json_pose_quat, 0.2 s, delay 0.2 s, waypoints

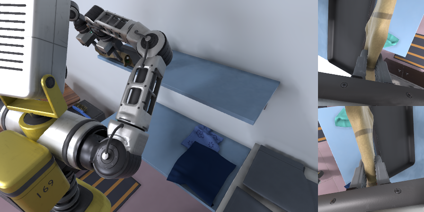R 484 74 521, 48 1 -88, 86 -21 47, 17. L 515 198 520, 43 -20 -88, -86 21 -47, 16. Base. Camera -149 -441 873, 69 36 -63, 45 -89 -3
{"right": {"position": [0.484, 0.074, 0.521], "rotation": [0.154, 0.754, 0.608, 0.197], "gripper": 0.017}, "left": {"position": [0.515, 0.198, 0.520], "rotation": [0.114, -0.591, 0.769, -0.216], "gripper": 0.016}, "base": [0.000, 0.000, 0.000]}

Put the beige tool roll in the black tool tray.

{"right": {"position": [0.517, 0.066, 0.509], "rotation": [0.154, 0.753, 0.608, 0.197], "gripper": 0.015}, "left": {"position": [0.549, 0.190, 0.509], "rotation": [0.114, -0.592, 0.769, -0.214], "gripper": 0.013}, "base": [0.000, 0.000, 0.001]}
